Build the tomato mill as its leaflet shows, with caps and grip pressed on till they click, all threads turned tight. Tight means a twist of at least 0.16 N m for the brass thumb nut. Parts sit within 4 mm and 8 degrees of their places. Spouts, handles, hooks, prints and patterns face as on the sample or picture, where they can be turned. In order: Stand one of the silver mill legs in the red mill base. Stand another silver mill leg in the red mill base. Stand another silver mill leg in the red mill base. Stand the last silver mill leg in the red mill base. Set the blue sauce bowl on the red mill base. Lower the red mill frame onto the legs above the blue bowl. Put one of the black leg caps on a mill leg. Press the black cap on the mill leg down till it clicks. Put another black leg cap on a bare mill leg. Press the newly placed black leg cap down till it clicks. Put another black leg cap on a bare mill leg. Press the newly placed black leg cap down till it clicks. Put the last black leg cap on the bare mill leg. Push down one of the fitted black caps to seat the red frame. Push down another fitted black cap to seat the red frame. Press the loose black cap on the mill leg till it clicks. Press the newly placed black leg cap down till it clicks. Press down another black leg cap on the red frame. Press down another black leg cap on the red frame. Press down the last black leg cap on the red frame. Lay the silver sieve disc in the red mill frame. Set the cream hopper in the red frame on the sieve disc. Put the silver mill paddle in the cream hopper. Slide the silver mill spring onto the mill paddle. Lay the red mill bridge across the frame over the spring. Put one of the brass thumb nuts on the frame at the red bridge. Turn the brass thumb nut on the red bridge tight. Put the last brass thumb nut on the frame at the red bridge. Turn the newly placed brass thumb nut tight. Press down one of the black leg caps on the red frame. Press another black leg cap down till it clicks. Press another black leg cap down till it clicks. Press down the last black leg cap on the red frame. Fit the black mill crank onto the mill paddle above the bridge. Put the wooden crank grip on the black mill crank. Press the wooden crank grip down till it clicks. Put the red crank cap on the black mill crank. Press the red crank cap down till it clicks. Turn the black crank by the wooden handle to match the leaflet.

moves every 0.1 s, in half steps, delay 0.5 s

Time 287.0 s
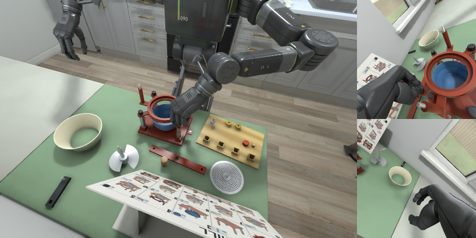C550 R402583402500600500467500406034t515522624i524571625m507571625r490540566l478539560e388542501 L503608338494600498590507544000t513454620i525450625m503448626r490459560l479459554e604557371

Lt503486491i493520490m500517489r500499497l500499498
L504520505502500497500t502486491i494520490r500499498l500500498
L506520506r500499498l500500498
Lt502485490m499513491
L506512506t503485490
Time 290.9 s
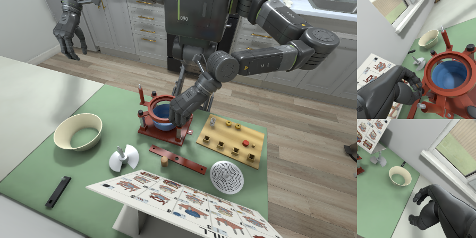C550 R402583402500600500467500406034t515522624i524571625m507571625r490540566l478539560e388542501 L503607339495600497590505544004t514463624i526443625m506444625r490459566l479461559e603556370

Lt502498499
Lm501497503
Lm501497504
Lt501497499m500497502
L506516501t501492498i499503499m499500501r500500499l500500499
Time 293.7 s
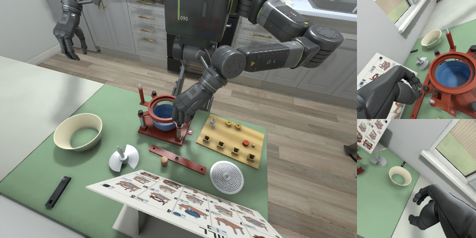C550 R402583402500600500467500406034t515522624i524571625m507571625r490540566l478539560e388542501 L506602336496600497589505545003t515462624i524444626m507445625r490460566l478461560e605554371

Lt500505501i500493502m499502498
Lt499520503i499477503m499511485
Lt500537501i496462501m499516466
Lt500543498i492459497m499510458
Lt501533496i493471495m500502468
Li495486496
Lm501499495
Lm501499496
L503500499500498500500t500494501i499502501
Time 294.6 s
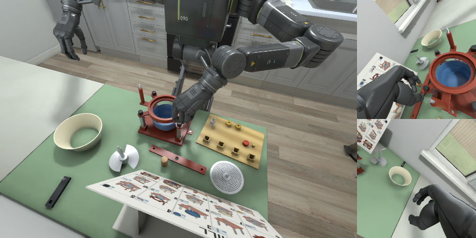C550 R402583402500600500467500406034t515522624i524571625m507571625r490540566l478539560e388542501 L506602336496600497589505545025t514480627i523423629m505455609r490460566l478461560e605554371

L512504491500496500500t500488501i499508501
L525512482500492500500t500485501i500511501
L545522464501484498500t500487500i500512501
L560532450503478499500t500488500i500513500e529502513
L575540438503474499500t500486500i500513500
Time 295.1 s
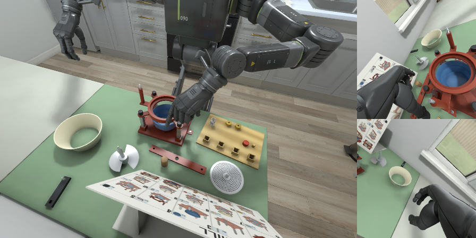C550 R402583402500600500467500406034t515522624i524571625m507571625r490540566l478539560e388542501 L506602336496600497589505545071t515512623i516394624m506458577r490460566l478461560e605554371

L582544433501472498500t500485500i500512500
L582546433501472498500t500487500i500513500
L582546433501472498500t500490500i500512500
L583546431501470498500t500493500i500512500
L581544432502470497500t500493498i501509498m500500499r500500499l501500499
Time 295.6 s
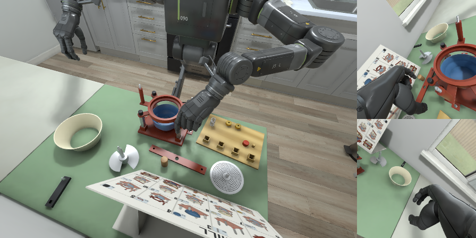C550 R402583402500600500467500406034t515522624i524571625m507571625r490540566l478539560e388542501 L513606330497600498584504554046t515494624i515409625m506457574r490460566l478461560e608555372

L579546435502472497500t500501500i500501500m500499500r500500501l501500500e501508503
L566544444501476498500t500500499i500502500r500500501
L549542462500484500500t501486497i502515497m500500498r500500499l500500499
L523536481500492500500t500500501i499500500m500500501r499500500l500499500
L508520495t500494500i500505499m500501500r500500499
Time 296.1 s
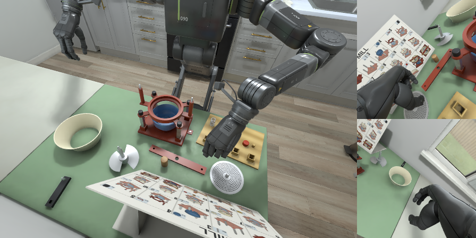C550 R402583402500600500467500406034t515522624i524571625m507571625r490540566l478539560e388542501 L532618314498600499570502572018t515476624i515429625m506457574r490460566l478461560e614558376

Lt499507502i498492502m500500501r500500501l500500501
hold
hold
hold
L500510500
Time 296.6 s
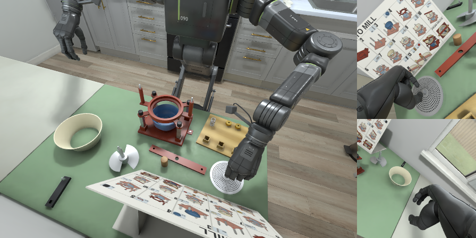C550 R402583402500600500467500406034t515522624i524571625m507571625r490540566l478539560e388542501 L546628302499600500556500583003t516467622i517441623m506456573r490460565l479461559e614561376

L500524500
L499534502
L502530501498498499500
L502520501
hold
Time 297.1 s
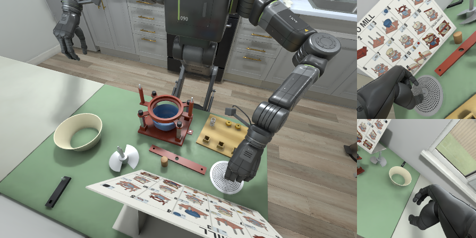C550 R402583402500600500467500406034t515522624i524571625m507571625r490540566l478539560e388542501 L546630302500600500556500583013t515473624i515433625m506456574r490460566l479461560e613562376

hold
hold
hold
hold
L499498502
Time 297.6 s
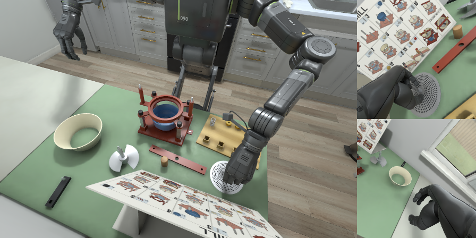C550 R402583402500600500467500406034t515522624i524571625m507571625r490540566l478539560e388542501 L546636302500600500555500583013t515473624i515433625m506456574r490460566l479461560e612565376

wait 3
Lt500496500i500503500
Lt500494500i500505500
Lt500494500
Lt500495500i500505500
Lt500495500i500505500
Lt500495500i501505500
Lt500495500i501506500
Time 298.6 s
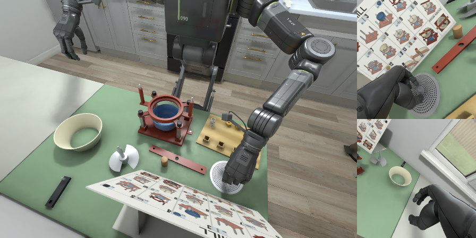C550 R402583402500600500467500406034t515522624i524571625m507571625r490540566l478539560e388542501 L546636302500600500555500583013t515473624i515434625m506456574r490460566l479461560e612565376

Lt501497499i501504499
Lt501492497i501509497m500500498r500500498l500500498
Lt501486494i502514494m500500497r500500497l501500497
Lt501484494i502515494m500500497
Lt502483494i503515494m500500497r500500497l501499497
